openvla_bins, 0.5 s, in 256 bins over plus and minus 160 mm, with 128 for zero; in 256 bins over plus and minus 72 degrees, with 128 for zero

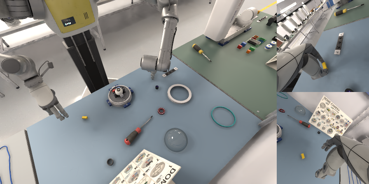R -365 79 656, 4 58 81, 58 65 -49, 82, tips 11 2 134, 26 100 135, 7 100 135, -11 43 71. L 98 -109 922, 4 59 81, -20 80 -57, 10, tips 15 -31 134, 16 -68 135, 7 -47 71, -11 -45 63. Base. Camera 705, -4 -59 -81

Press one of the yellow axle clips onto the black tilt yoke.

128 128 128 128 128 128 201 128 128 128 128 128 128 128 128 128 128 128 128 116 102 81 128 137 140 0 128 128 128 128 128 128 128 126 126 127 127 127 128 128 128
